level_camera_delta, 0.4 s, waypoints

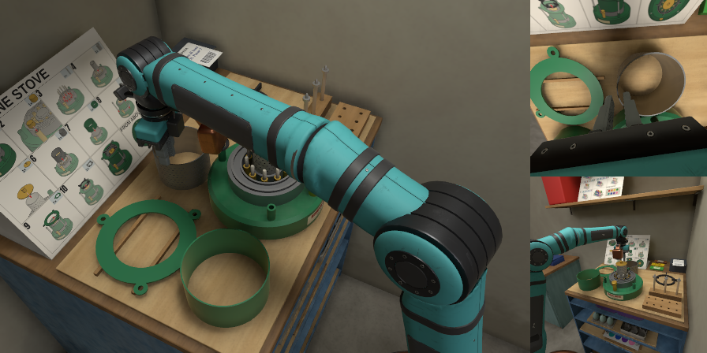R -206 704 671, -1 100 0, 28 0 96, 18. Camera 827, 0 75 66, 100 0 0

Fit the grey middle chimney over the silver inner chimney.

R501539500499500499500
